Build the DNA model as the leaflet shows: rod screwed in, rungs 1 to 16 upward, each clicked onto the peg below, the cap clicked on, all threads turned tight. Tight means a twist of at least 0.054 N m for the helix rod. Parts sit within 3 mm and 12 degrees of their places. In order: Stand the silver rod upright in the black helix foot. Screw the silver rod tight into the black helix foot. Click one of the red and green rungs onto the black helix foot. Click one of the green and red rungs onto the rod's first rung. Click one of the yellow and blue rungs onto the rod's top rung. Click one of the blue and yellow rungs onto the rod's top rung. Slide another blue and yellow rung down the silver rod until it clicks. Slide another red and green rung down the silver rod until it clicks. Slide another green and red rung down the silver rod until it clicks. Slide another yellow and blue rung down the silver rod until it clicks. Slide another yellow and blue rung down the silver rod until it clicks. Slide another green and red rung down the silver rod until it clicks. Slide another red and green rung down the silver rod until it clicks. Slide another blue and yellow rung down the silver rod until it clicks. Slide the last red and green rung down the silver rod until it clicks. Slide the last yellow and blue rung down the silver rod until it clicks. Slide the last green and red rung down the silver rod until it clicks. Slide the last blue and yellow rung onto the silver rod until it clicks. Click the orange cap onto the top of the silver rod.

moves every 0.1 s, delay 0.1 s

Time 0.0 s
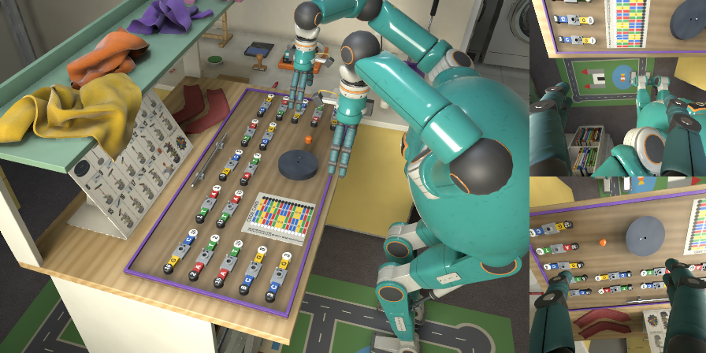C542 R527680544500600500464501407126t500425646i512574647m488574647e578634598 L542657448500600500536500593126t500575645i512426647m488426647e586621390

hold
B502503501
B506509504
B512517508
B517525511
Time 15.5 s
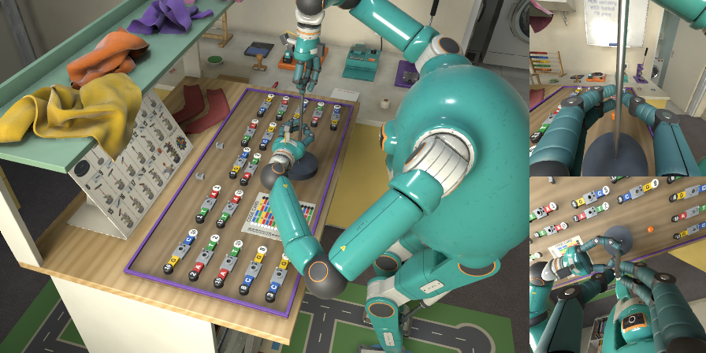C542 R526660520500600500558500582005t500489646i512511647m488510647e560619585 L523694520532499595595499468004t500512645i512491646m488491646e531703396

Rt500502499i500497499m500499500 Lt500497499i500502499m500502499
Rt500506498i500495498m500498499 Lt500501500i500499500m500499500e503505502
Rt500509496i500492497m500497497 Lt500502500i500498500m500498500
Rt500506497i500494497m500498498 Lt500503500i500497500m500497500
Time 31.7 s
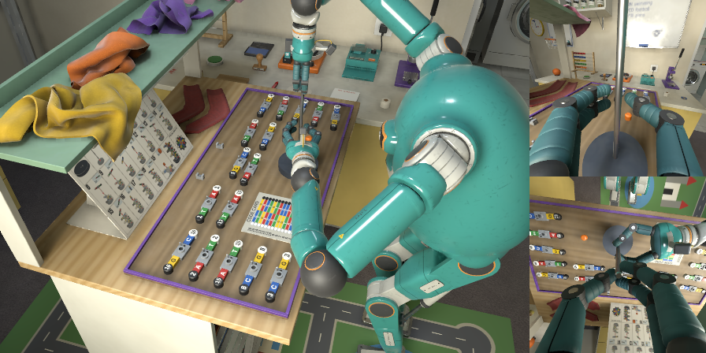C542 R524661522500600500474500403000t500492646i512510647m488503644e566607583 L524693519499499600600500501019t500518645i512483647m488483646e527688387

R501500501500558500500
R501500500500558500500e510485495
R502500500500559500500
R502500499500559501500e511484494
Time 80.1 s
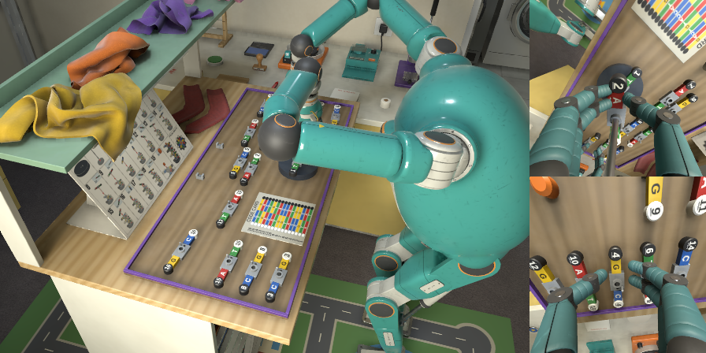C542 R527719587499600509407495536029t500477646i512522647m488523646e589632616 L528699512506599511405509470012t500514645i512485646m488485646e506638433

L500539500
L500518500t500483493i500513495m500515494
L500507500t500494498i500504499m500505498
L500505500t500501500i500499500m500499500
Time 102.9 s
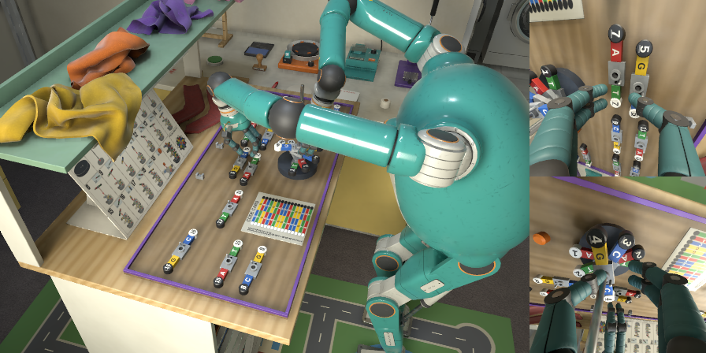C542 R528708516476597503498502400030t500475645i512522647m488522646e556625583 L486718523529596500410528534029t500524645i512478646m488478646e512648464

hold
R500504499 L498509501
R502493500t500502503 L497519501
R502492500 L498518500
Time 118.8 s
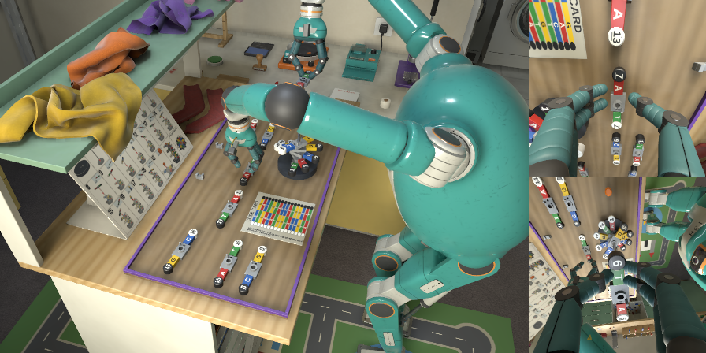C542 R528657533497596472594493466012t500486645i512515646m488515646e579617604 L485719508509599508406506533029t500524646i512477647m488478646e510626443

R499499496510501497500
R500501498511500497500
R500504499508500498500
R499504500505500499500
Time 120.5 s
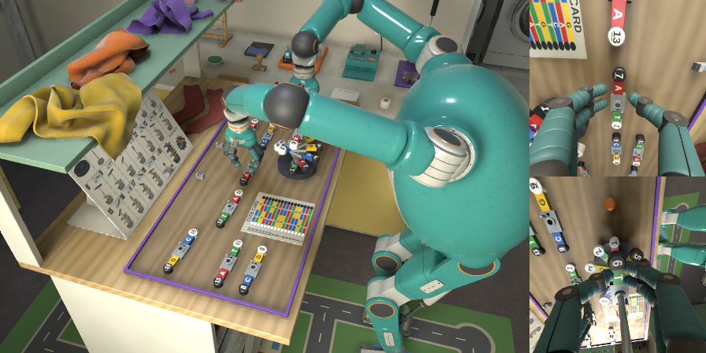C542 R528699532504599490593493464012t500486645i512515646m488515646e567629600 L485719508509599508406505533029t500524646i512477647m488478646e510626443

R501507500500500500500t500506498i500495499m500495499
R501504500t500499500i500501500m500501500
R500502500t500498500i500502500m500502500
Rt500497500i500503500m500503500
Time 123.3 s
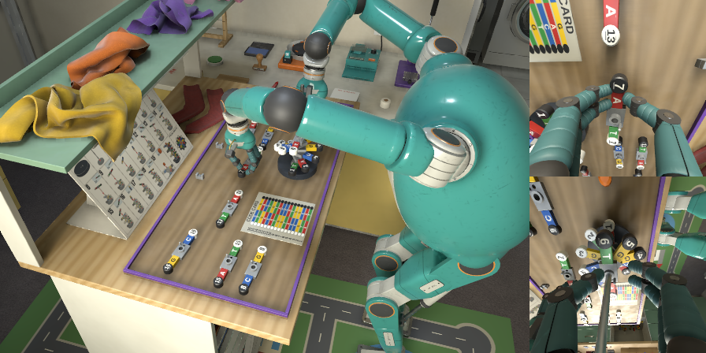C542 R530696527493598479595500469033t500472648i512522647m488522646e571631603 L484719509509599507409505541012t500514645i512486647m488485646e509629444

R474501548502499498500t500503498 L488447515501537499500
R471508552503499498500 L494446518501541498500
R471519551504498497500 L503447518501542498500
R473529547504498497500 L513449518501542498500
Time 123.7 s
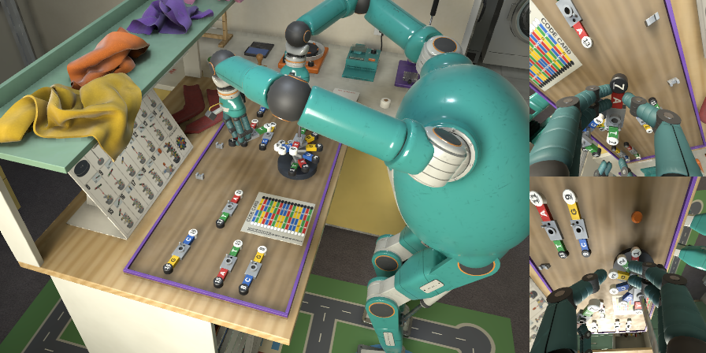C542 R518698548497598482595498470029t500476645i512522647m488522646e576632608 L480696516513599504445504584012t500514645i512486647m488485646e511625450

R475537541505499498500 L518451517500542497500
R475540538505499498500e489517495 L521451517500543497500
R480534530504499498500 L522451518500543497500
R486523520503500499500 L522450518499542497500
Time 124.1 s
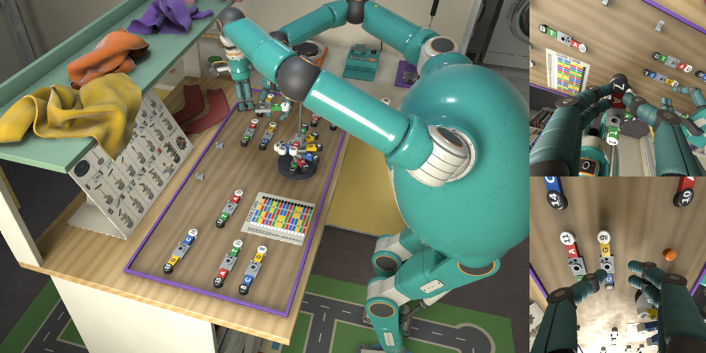C542 R509712565501599488596495472029t500476645i512522647m488522646e573641608 L487676522516599496499504600012t500514645i512486647m488485646e517620460

R493513510 L526457517498542497500
L533465518498542497500
L541478517497542497500
L549489517496542497500e519486513
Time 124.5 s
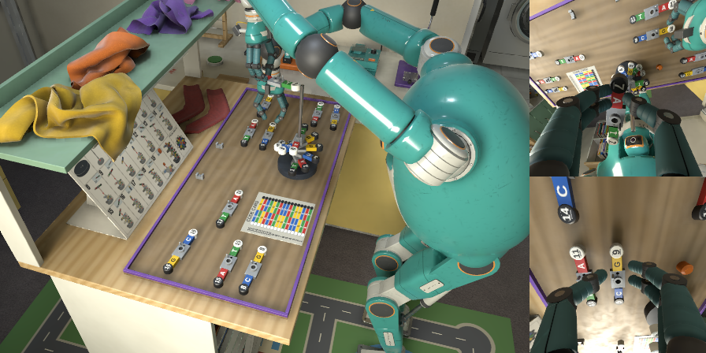C542 R505718571503599490596495472029t500476645i512522647m488522646e570644607 L501656531513598484566504575012t500514645i512486647m488485646e527615475

R500500500 L546498513496536498500e515486505
L538503507497528498500
L524505501498517498500
L511506498499507499500
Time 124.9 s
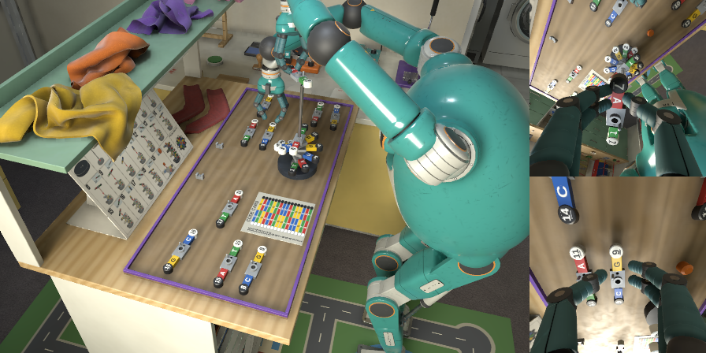C542 R505718571502600490596495472029t500476645i512522647m488522646e570644607 L518654535505597475593504537012t500514645i512486647m488485646e533609478

L503504497
hold
L500501500
hold
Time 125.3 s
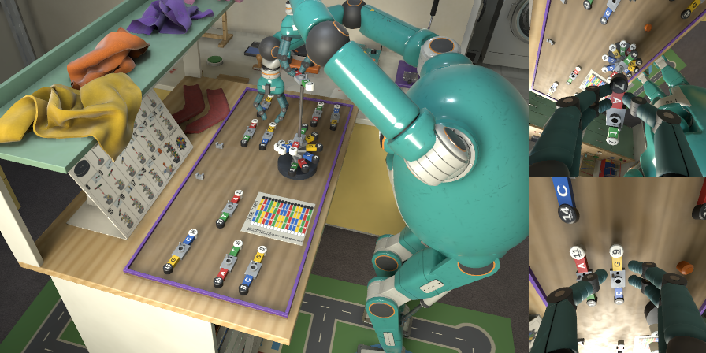C542 R505718571502600490596495472029t500476645i512522647m488522646e570644607 L521656534504596474595504531012t500514645i512486647m488485646e532609476

hold
hold
L500504499499500501500
L501508499499499502500t500478489m500518492
L501506497501499502500
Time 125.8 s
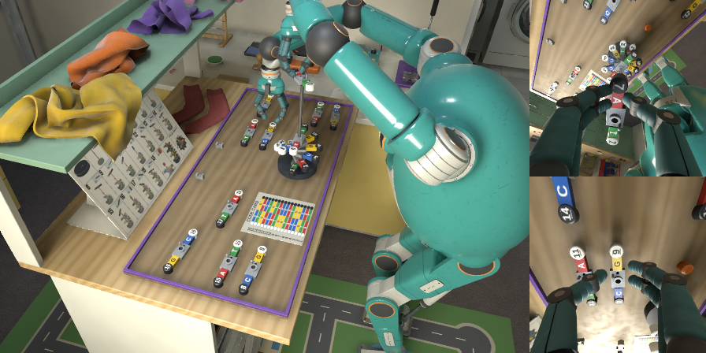C542 R505718571502600490596495472029t500476645i512522647m488522646e570644607 L521657534504596473595505531012t500514645i512486647m488485646e532609477

L501502495503500502500
L501500496508500503500
L501500498511500503500
L500501498510500502500
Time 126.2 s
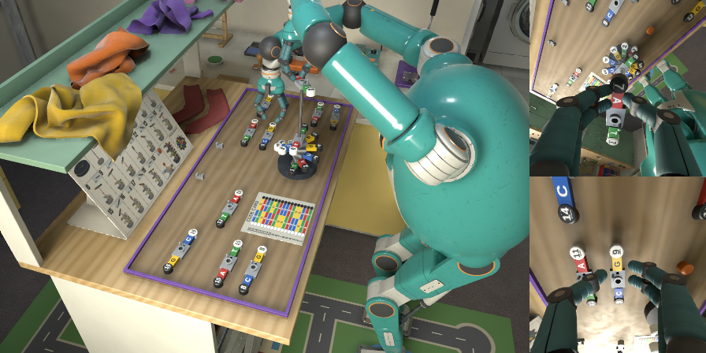C542 R505718571502600490596495472029t500476645i512522647m488522646e570644607 L522658533501598479595506532012t500514645i512486647m488485646e529607471

L500503499507500502500
L500503500
hold
hold
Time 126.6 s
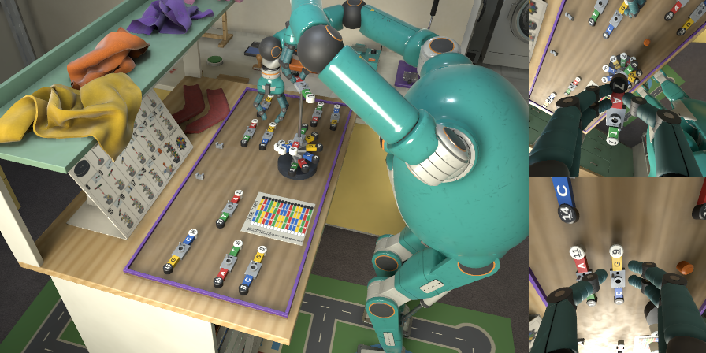C542 R505718571502600490596495472029t500476645i512522647m488522646e570644607 L522659533497599490594506533012t500514645i512486647m488485646e527606464

hold
L500524500
L500549500501500500500
L499558500e486521499
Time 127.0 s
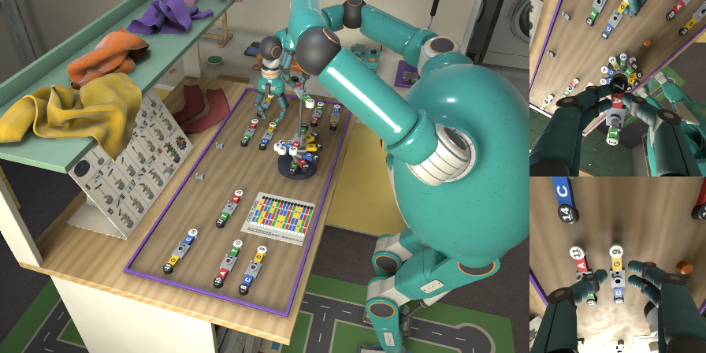C542 R505718571502600490596495472029t500476645i512522647m488522646e570644607 L522663533497599490594506533012t500514645i512486647m488485646e525607464

L499555500e489520502
L500554500e490522505
L500552500e491522504
L500535501e494516503
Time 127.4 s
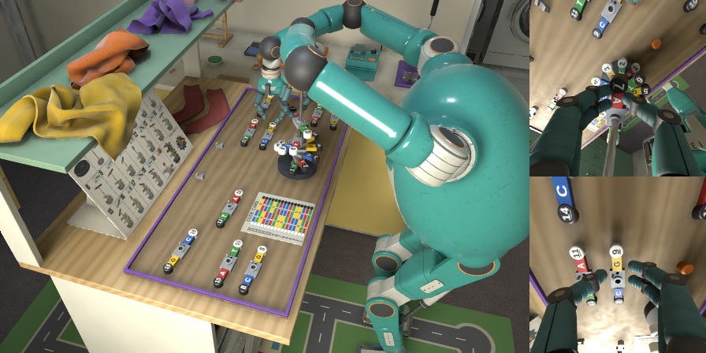C542 R505718571502600490596495472029t500476645i512522647m488522646e570644607 L522688533498599490594505533012t500514645i512486647m488485646e520617465

L500516500t500483493i500515494m500514495
L500506500t500494498i500505498m500505498
L500504500t500501500i500499500m500499500
L500502501t500502500i500498500m500498500
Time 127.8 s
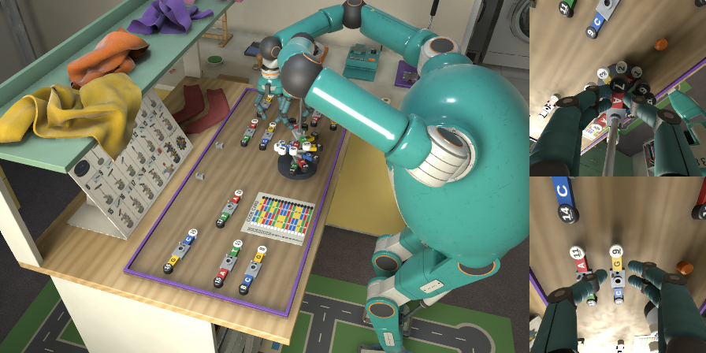C542 R505718571502600490596495472029t500476645i512522647m488522646e570644607 L522698533498600491594505533013t500515645i512486647m488485646e518622466

Lt500503500i500497500m500497500
L500500500t500504500i500496500m500496500
Lt500506500i500493500m500494500
Li500495500m500496500
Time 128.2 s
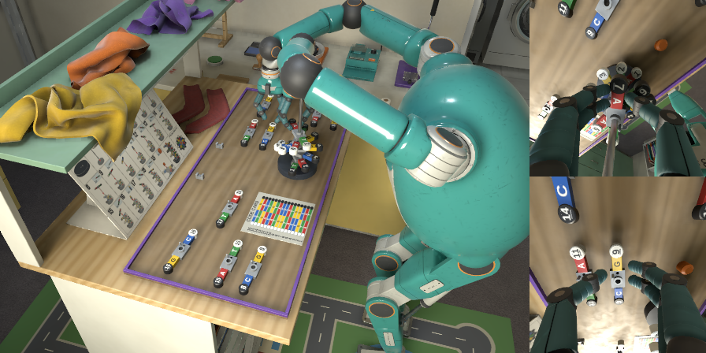C542 R505718571502600490596495472029t500476645i512522647m488522646e570644607 L522699533498600491594505533022t500520646i512481647m488480646e518622466

L500497500m500498500
L500489500
L497485494498501497500
L490490481492503492500
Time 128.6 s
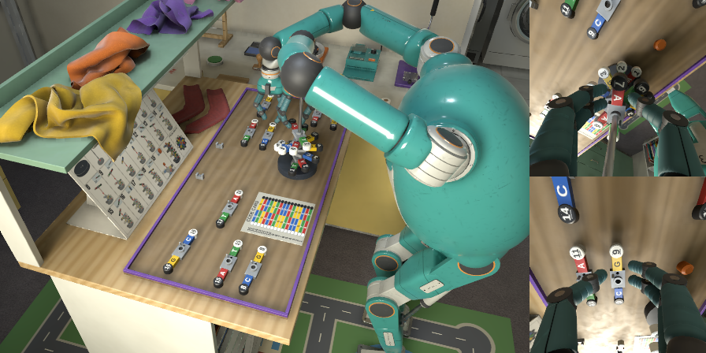C542 R505718571502600490596495472029t500476645i512522647m488522646e570644607 L522696533498599490594505533029t500523646i512477647m488478646e518621466

L487499475490504489500
L492507484494503493500
L498511494
L501514498
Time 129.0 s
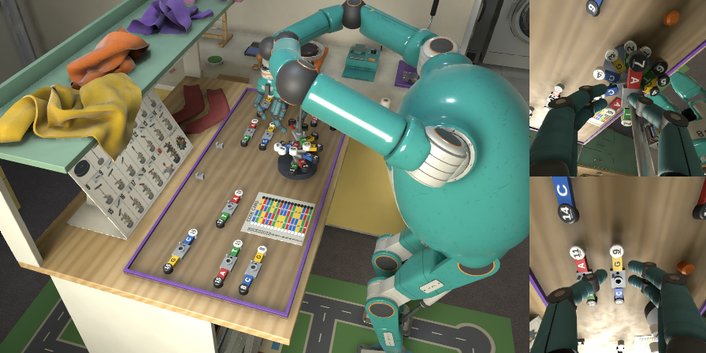C542 R505718571502600490596495472029t500476645i512522647m488522646e570644607 L518696525509598481596497528029t500523645i512477647m488478646e516624463

L500517497
L499516497t500503502
hold
Lt500506504
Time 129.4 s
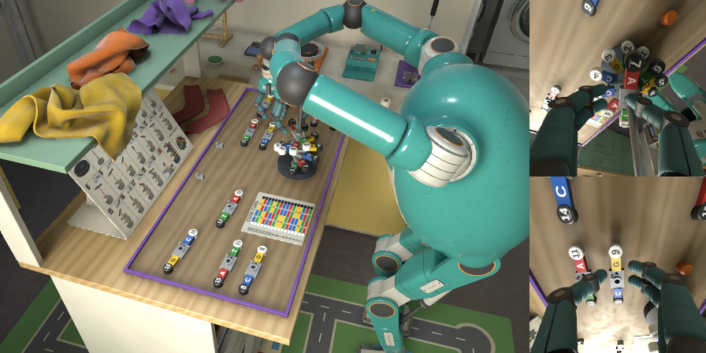C542 R506718571502600490596495472029t500476645i512522647m488522646e570644607 L519697525510598481596496528026t500520643i512477647m488478646e516625463

hold
L497510497t500507504
L497500499t500508505
L496492499499499503500
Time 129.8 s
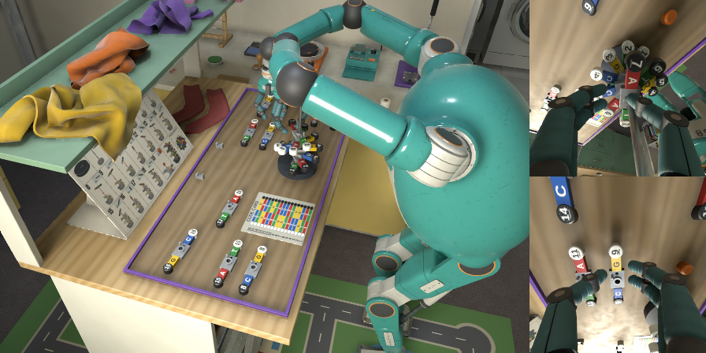C542 R506718571502600490596495472029t500476645i512522647m488522646e570644607 L519696525510598481596495528027t500521644i512477647m488478646e515625463

L493490497500495503500t500505503
L484490492501488503500t500499499e499490489
L470493483502478503500t500496498e495493478
L461495474503469503500e491496468
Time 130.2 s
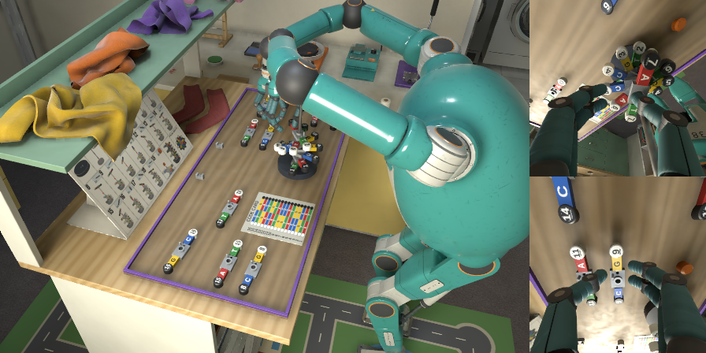C542 R505718571502600490596495472029t500476645i512522647m488522646e570644607 L513692522509598482591499541032t500527647i512477647m488478646e516622460

L461501464503464503500t500498499e490498460
Re500499500 L469506456502462503500e493496454
L481511448501462502500
L490514443500463501500
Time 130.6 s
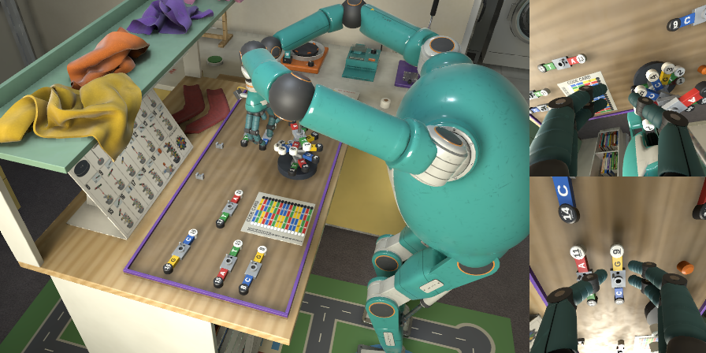C542 R505719571502600490596495472029t500476645i512522647m488522646e570643606 L498694505513599491556500583030t500524646i512477647m488478646e512621443

L493515440500463500500
L494517439499463500500e509500442
L494517440499464500500e513501446
L494516441500464500500e517503447
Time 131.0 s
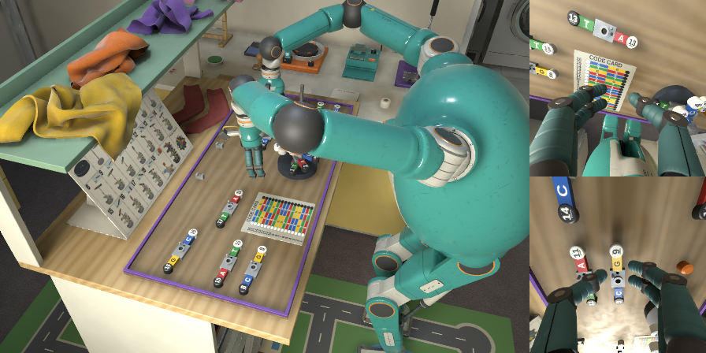C542 R505718571502600490596495472029t500476645i512522647m488522646e570643607 L495700479515599499502501600030t500524646i512477647m488478646e513621417

L495516440500464500500
L495515439500463500500
L495516440499463499500
L495517441499465499500
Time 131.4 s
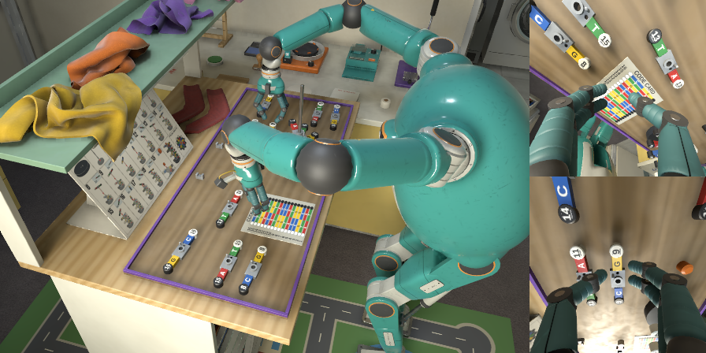C542 R505718571502600490596495472029t500476645i512522647m488522646e570644607 L492707452514599507448501586030t500524646i512477647m488478646e523623393

L494517440498468500500e528508464
L494517441497472501500
L494516444496476501500
L495516450496480501500
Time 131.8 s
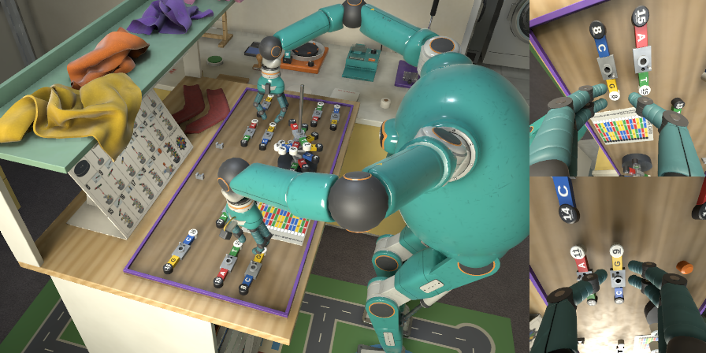C542 R505718571502600490596495472029t500476645i512522647m488522646e570643607 L489715426510599510415503553030t500524646i512477647m488478646e535628376

L496511464497486501500
L498506478498492500500
L499502491
hold
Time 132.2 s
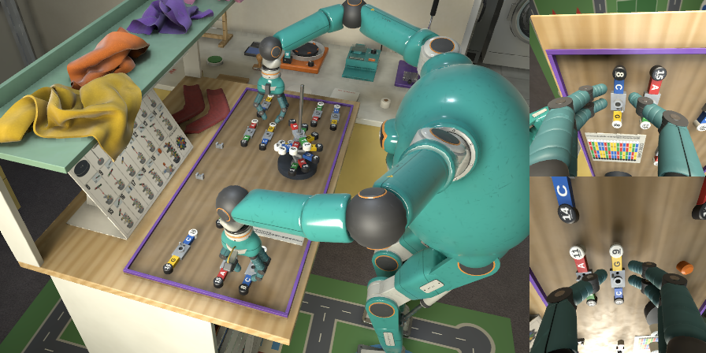C542 R505718571502600490596495472029t500476645i512522647m488522646e570644607 L487718412507599508407504536030t500524646i512477647m488478646e541631370

L500500500499500500500
hold
L500500501
L499504501
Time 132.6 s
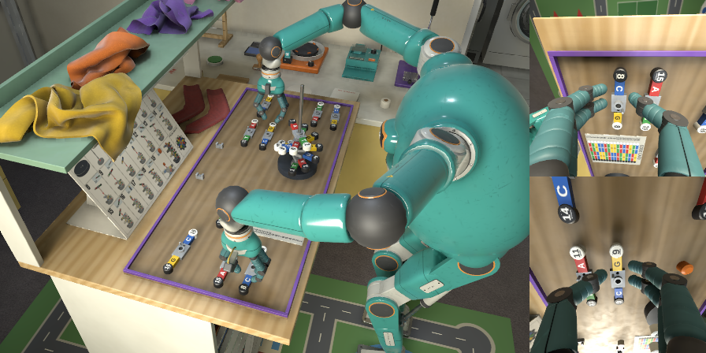C542 R505718571502600490596495472029t500476645i512522647m488522646e570644607 L487719412508599507407505536030t500524646i512477647m488478646e541631370

L499514501
L500521500
L500520500
L500514500t500494499i500506499m500505500
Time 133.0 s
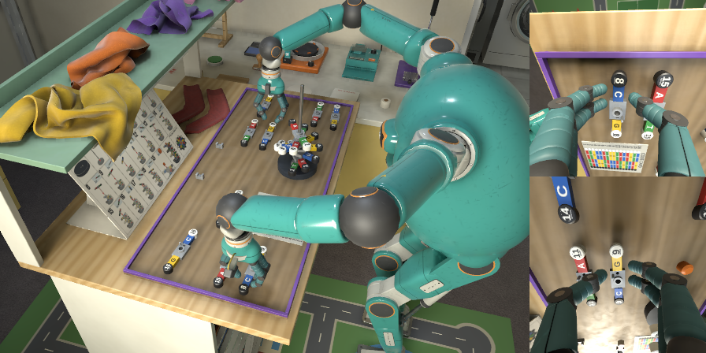C542 R505718571502600490596495472029t500476645i512522647m488522646e570644607 L487725412508599507407505536030t500524646i512477647m488478646e539631372

L500509500
L500505500t500494500i500506500m500505500
Lt500496500i500505500m500505500
Lt500496500i500505500m500505500
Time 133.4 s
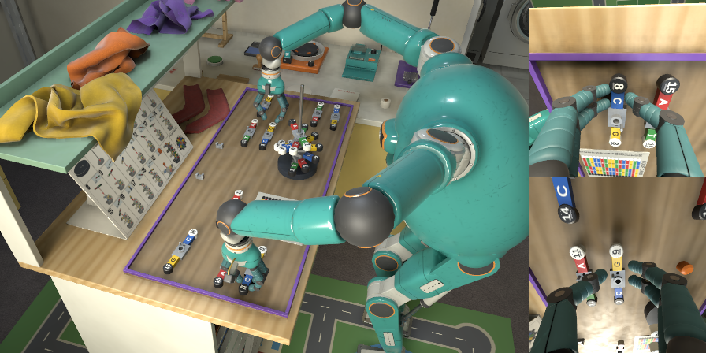C542 R505718571502600490596495472029t500476645i512522647m488522646e570644607 L487728412507599507407504536018t500518645i512483647m488483647e537632373

L501501500500500500500t500498500i500501500m500505500
Lt500497499i500502499m500502499
Lt500488496i500509497m500508497
Lt500480491i500515494m500514494
L501500500t500477488i500518492m500517492
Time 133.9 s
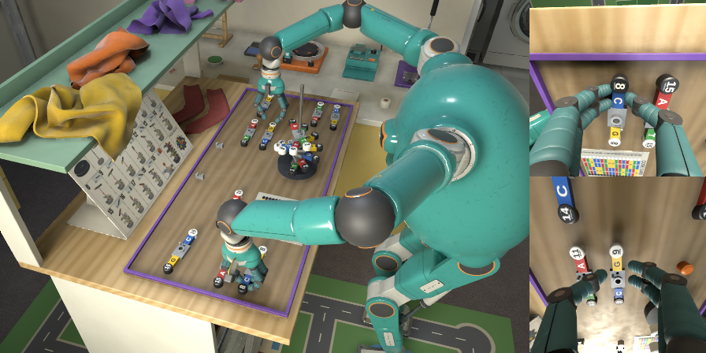C542 R505718571502600490596495472029t500476645i512522647m488522646e570644607 L487728412507600507407504536015t500517646i512485646m488485647e537632372

L501495500i500517493
L500488501500501500500t500478489m500518492
L500479505500503500500i500518493
L501472513500509500500
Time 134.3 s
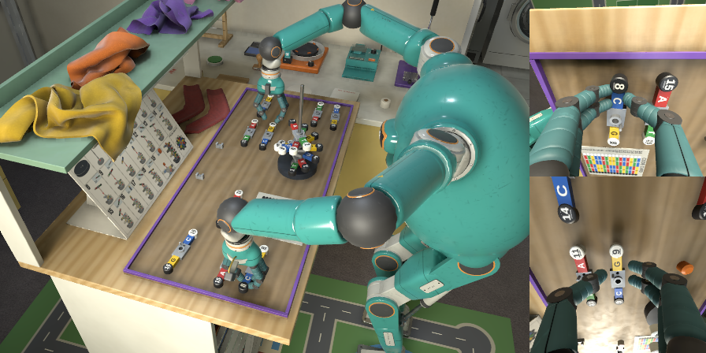C542 R505718571502600490596495472029t500476645i512522647m488522646e570644607 L487727412507599507407504536012t500515645i512486646m488485646e538632372

L504466526500518500500
L506463537501525500500
L506462543501529499500
L507462546500531499500
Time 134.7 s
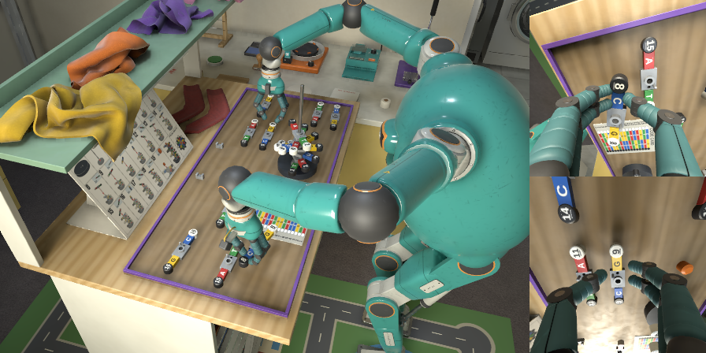C542 R505718571502600490596495472029t500476645i512522647m488522646e570644607 L489712423508600505419504558012t500515645i512486646m488485646e538629373

L507462547501532498500
L507462548501533497500e480482530
L506462548501534497500e479480536
L506462549501534496500
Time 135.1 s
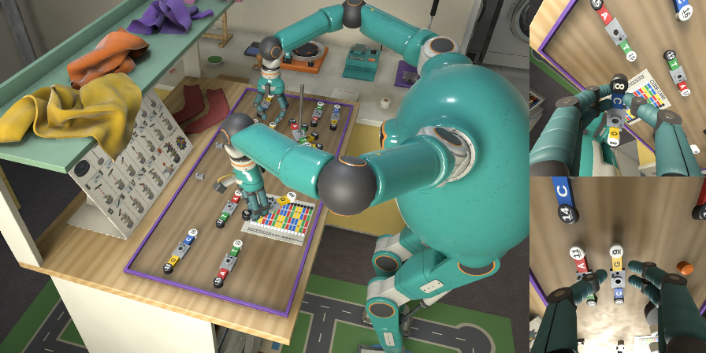C542 R505718571502600490596495472029t500476645i512522647m488522646e570644607 L492695443513599501456504590012t500515645i512486646m488485646e530623384

L506463548501534495500
L506463548501534495500
L506463549500535495500e485484550
L507464550499534496500e488484555
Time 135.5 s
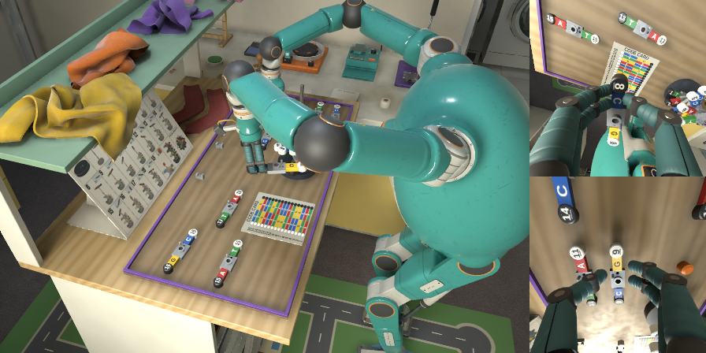C542 R505718571502600490596495472029t500476645i512522647m488522646e570644607 L495678465518598495507504600012t500515645i512486646m488485646e521616402

L509466551499530496500e492486556
L511471551499524497500
L513477554499515498500
L515484555499508499500
